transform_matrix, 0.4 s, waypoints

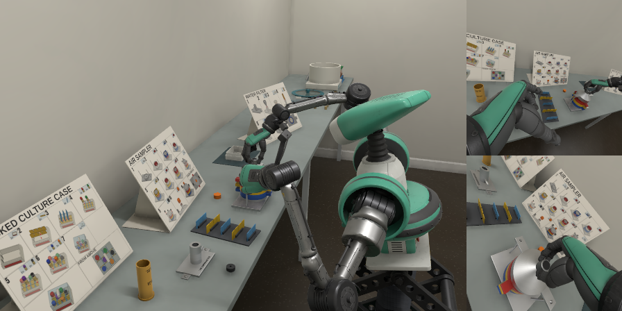R 546 -177 168, 2 -1 -100, 85 53 1, 16, tips 15 31 124, 23 61 125, 6 64 125, -10 43 56, -22 41 51. L 378 294 317, -1 -82 -57, -100 1 0, 68, tips 15 9 124, 15 -103 125, 6 -44 74, -10 -40 66, -21 -39 60. Base. Camera 59 1373 828, 33 -87 -36, -94 -35 -1
right matrix: -0.532 0.847 0.021 0.546 0.847 0.532 -0.006 -0.177 -0.016 0.015 -1.000 0.168; gripper: 0.016; thumb: 0.015 0.031 0.124; index: 0.023 0.061 0.125; middle: 0.006 0.064 0.125; ring: -0.010 0.043 0.056; little: -0.022 0.041 0.051
left matrix: -0.002 -1.000 -0.006 0.378 -0.574 0.007 -0.819 0.294 0.819 0.002 -0.574 0.317; gripper: 0.068; thumb: 0.015 0.009 0.124; index: 0.015 -0.103 0.125; middle: 0.006 -0.044 0.074; ring: -0.010 -0.040 0.066; little: -0.021 -0.039 0.060
base: 0.000 0.000 0.000

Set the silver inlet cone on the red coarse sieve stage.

right matrix: -0.532 0.847 0.008 0.549 0.846 0.532 -0.023 -0.177 -0.024 -0.005 -1.000 0.160; gripper: 0.002; thumb: 0.017 0.053 0.116; index: 0.022 0.050 0.121; middle: 0.006 0.052 0.120; little: -0.021 0.041 0.051
left thumb: 0.015 0.010 0.124; middle: 0.006 -0.044 0.073; little: -0.022 -0.039 0.060
